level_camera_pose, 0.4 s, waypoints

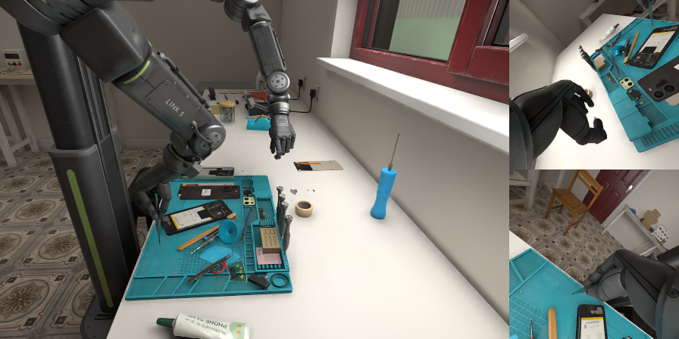R -193 346 477, -3 100 -2, -100 -3 -6, 0, tips 13 30 105, 19 39 104, 6 46 105, -8 35 52, -18 33 47. L 65 335 743, -6 100 0, -19 -1 98, 14, tips 14 -21 91, 14 -59 92, 5 -37 63, -8 -33 55, -18 -33 50. Base. Camera 1180, 1 45 89, 100 -2 0
R452586369497600498400497494000t500500500i500500500m500500500r500500500l500500500 L516584436494600500481499598014t500500500i500500500m500500500r500500500l500500500 B500500500

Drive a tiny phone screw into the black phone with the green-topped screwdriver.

R452590369497600498400497494000t500503499m499497499 Li499501500l500501500
